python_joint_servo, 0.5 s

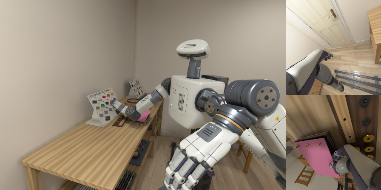R joints 47 9 79 71 87 100 103, 225 -593 57, -100 1 -6, 6 -6 -100, 0, tips 15 42 123, 24 53 125, 6 51 124, -10 43 56, -22 41 51. L joints -3 67 46 123 77 -103 16, 388 464 333, 0 0 -100, -100 0 0, 96, tips 15 12 123, 21 -106 124, 4 -106 125, -13 -107 122, -28 -104 102. Torso joints 690. Base. Camera 592 676 590, -32 -91 -25, -95 32 5
right.servo_j([0.823, 0.156, 1.378, 1.232, 1.515, 1.740, 1.792])
right.gripper.move(0.000)
right.move_thumb(0.015, 0.042, 0.123)
right.move_index(0.024, 0.053, 0.125)
right.move_middle(0.006, 0.051, 0.124)
right.move_ring(-0.010, 0.043, 0.056)
right.move_little(-0.022, 0.041, 0.051)
left.servo_j([-0.047, 1.171, 0.806, 2.142, 1.349, -1.793, 0.271])
left.gripper.move(0.096)
left.move_thumb(0.015, 0.012, 0.123)
left.move_index(0.021, -0.106, 0.124)
left.move_middle(0.004, -0.106, 0.125)
left.move_ring(-0.013, -0.107, 0.122)
left.move_little(-0.028, -0.104, 0.102)
torso.move(0.690)
base.move(0.000, 0.000, 0.000)

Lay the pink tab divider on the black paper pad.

right.servo_j([0.840, 0.162, 1.407, 1.255, 1.555, 1.729, 1.743])
right.move_thumb(0.015, 0.040, 0.123)
right.move_index(0.024, 0.055, 0.125)
right.move_middle(0.006, 0.053, 0.124)
right.move_ring(-0.011, 0.043, 0.055)
right.move_little(-0.021, 0.041, 0.051)
left.servo_j([-0.047, 1.172, 0.805, 2.142, 1.349, -1.793, 0.273])
